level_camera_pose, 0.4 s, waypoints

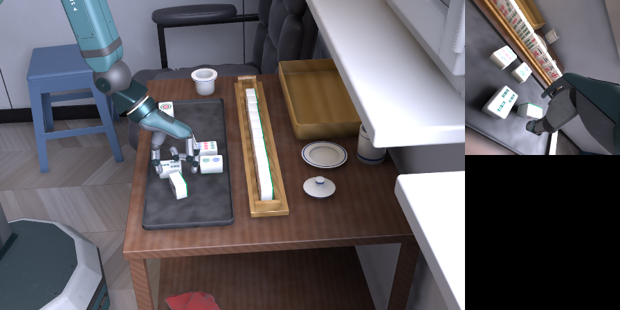R -142 715 940, 0 97 -24, 100 -1 -3, 40, tips 15 9 125, 15 84 126, 7 44 74. Camera 779, -2 59 81, 100 3 0
R465679485500597476600499497040t500500500i500500500m500500500

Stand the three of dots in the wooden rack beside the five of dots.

R464679487524578442592500539040i500501499
